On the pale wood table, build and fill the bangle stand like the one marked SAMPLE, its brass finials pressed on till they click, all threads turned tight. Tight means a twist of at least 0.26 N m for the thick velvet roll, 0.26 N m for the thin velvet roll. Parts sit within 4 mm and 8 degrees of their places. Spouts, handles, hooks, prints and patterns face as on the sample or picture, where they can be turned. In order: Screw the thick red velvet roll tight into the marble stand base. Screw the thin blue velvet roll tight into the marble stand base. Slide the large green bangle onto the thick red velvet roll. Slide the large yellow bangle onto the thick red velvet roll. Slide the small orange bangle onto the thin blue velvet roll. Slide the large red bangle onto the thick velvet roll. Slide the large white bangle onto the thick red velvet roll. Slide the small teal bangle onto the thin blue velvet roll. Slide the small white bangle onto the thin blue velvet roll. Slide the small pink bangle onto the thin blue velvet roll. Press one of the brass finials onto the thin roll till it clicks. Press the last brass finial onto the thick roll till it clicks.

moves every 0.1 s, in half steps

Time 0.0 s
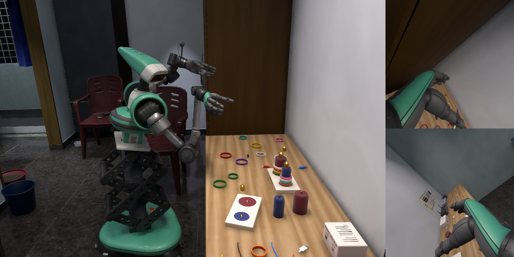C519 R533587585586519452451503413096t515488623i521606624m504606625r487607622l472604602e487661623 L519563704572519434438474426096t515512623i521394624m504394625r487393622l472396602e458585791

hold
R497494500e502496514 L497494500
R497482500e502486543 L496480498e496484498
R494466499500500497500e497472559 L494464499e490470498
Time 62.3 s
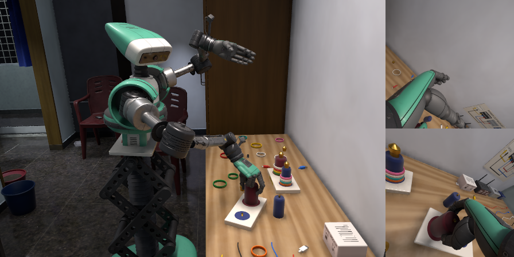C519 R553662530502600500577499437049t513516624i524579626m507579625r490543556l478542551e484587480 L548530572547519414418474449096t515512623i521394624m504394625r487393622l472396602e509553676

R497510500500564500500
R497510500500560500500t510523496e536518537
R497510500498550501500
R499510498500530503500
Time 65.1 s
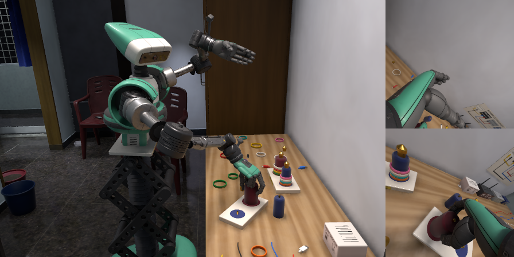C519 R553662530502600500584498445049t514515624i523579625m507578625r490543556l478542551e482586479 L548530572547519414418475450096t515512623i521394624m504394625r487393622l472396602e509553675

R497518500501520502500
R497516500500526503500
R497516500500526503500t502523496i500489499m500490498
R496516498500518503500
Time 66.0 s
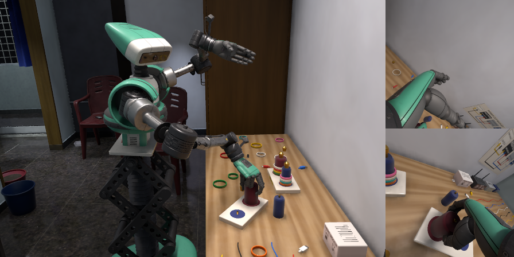C519 R553663530502600500572499431048t509516624i525578625m508579625r490543556l478542551e485589482 L548530572547519414418474449096t515512623i521394624m504394625r487393622l472396602e509553676

R496514498500522500500t511520497i497491499e514508514
R497514500500528500500t510521497m499490498e520506517
R499512498501528502500
R499510498500518503500t510522496i498489499
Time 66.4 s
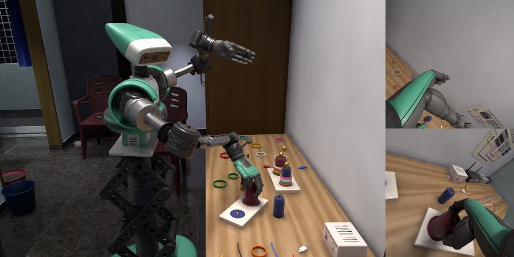C519 R553663530502600500560499420048t511516624i524580625m506578625r490543556l478542551e488589484 L548530572547519414418474449096t515512623i521394624m504394625r487393622l472396602e509553675

R497510500
hold
hold
R499510498500512500500
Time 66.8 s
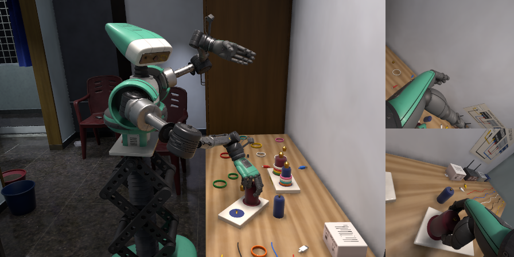C519 R553663530502600500558499419048t513516624i525580625m506578625r490543556l478542551e489590485 L548530572547519414418474449096t515512623i521394624m504394625r487393622l472396602e509553675

R499510498500524500500
R500510500498530501500t510521496
R498510501500528503500
R497510500501518502500
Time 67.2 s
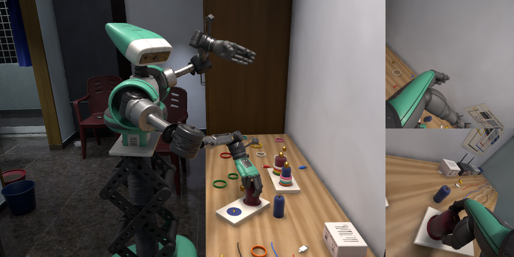C519 R553663530502600500544499410048t514516624i525581625m506577625r490543556l478542551e491591488 L548530572547519414418474449096t515512623i521394624m504394625r487393622l472396602e509553675

R496510498t508520496i497487498m500492498
hold
hold
R496504498t503510499i498493500m500496499
R496500498t500501500i500500501m500500501
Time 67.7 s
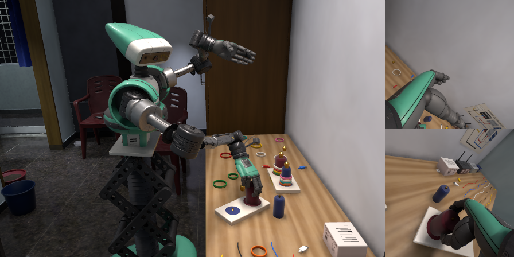C519 R553663530502600501542500409048t516516624i525581625m506577625r490543556l478542551e491592488 L548530572547519414418474449096t515512623i521394624m504394625r487393622l472396602e509553675

R499500498t500499500i500501500m500501500
R499500498t500498500i500501500m500502500
Rt500498500i500502500m500502500
R500498500t500498500i500503500m500503500
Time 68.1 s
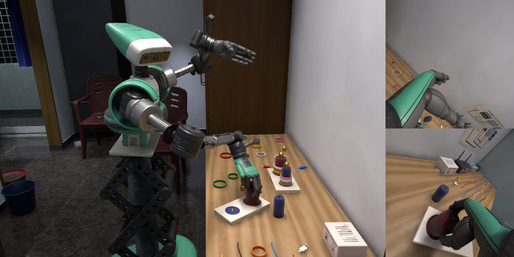C519 R552663530501600500541500409054t516513624i525583626m506579626r490543556l478542551e491592488 L548530572547519414418474449096t515512623i521394624m504394625r487393622l472396602e509553675

R500484500t500492500i500508500m500509500r500498504l500499501
R500468500t500490500i499509499m500511499l501498505
R500448500i499505500m500509500r500498507l500499504
R500434500498498501500t499495500l500499503e499470490
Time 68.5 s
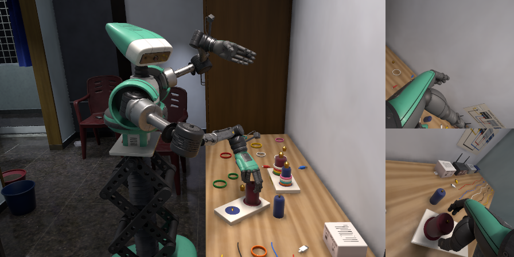C519 R552655530501600500541500409072t516504624i524592625m506590625r490541561l478540555e491590487 L548530572547519414418474450096t515512623i521394624m504394625r487393622l472396602e509553675

R507438496498490501500i500499500l500500502e497468487
R519450492500478500500r500500502e490474485
R533466486500470500500r500500502l500500502e486480483
R543474483500464500500r500500502e487480485
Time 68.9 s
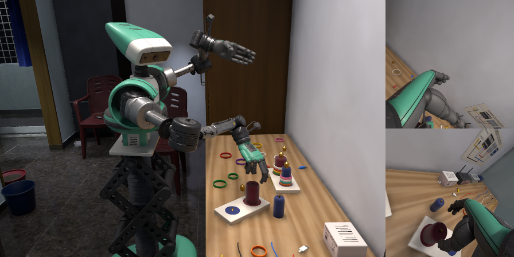C519 R557645528501600500556499417074t515502624i524591625m506591626r490541564l478540557e489584484 L548530572547519414418474450096t515512623i521394624m504394625r487393622l472396602e509553676

R543486480500462500500r500500502l500500502e487484485
R544490481500462500500
R543492480500464500500l501500501
R543494483500464497500
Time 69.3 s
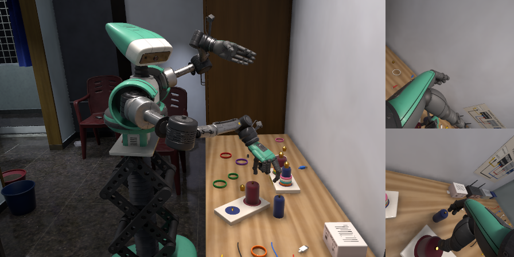C519 R567643523501600500576499435074t515502624i524591625m506591626r490541566l478540559e487581481 L548530572547519414418474449096t515512623i521394624m504394625r487393622l472396602e509553675

R540496482500462497500
R540498482500462500500l500499501
R540498482500462500500
R541500484502464499500
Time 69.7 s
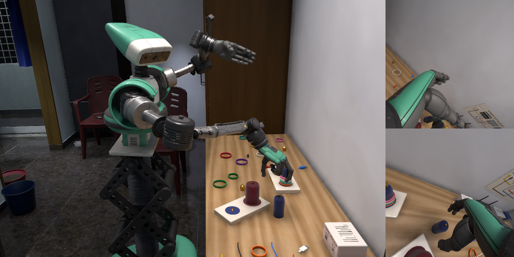C519 R575643520501600500591499459074t515502624i524591625m506591626r490541566l478539560e485580479 L548530572547519414418474449096t515512623i521394624m504394625r487393622l472396602e509553675

R541502484502464499500
R541502481500462500500
R541502481500462500500e507494505
R544502481499464498500
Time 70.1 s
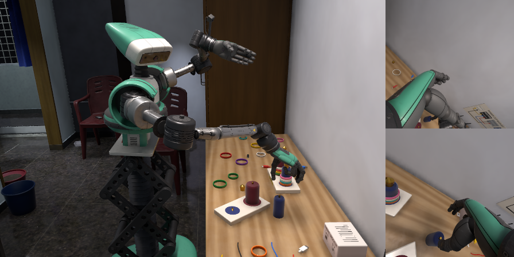C519 R584644516500600500599500485074t515502624i524591625m506591626r490541566l478539560e485580480 L548530572547519414418474449096t515512623i521394624m504394625r487393622l472396602e509553675

R544504481500464497500
R544506481502464499500
R541504481499468498500
R537504485499474498500
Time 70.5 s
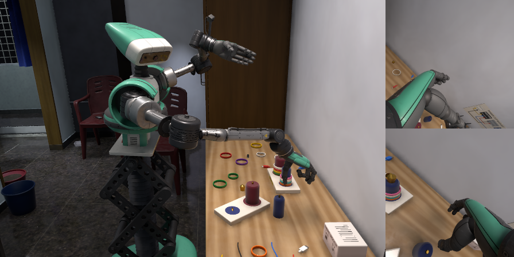C519 R594645512501600500600499509074t515502624i524591625m506591626r490541566l478539560e489581483 L548530572547519414418474449096t515512623i521394624m504394625r487393622l472396602e509553676

R527506488499482498500
R519504492502488499500
R510502497
R503500497500498500500
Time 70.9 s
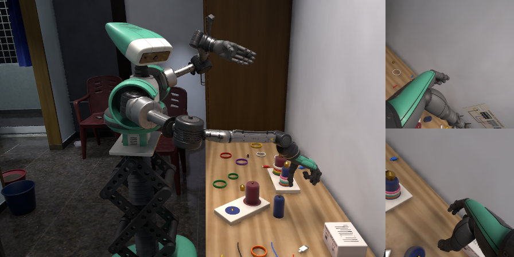C519 R597646511501600501599499516074t515502624i524591625m506591626r490541566l478539560e492583487 L548530572547519414418474449096t515512623i521394624m504394625r487393622l472396602e509553675

hold
hold
B499500500
B490501500
B475502499
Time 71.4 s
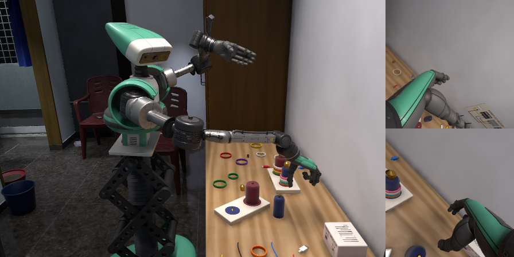C519 R596647511500600500599499517074t515502624i524591625m506591626r490541566l478539560e491583487 L548531572547520414418474449096t515512623i521394624m504394625r487393622l472396602e507553676

B462503498
B456503498
B461502498
B475501499
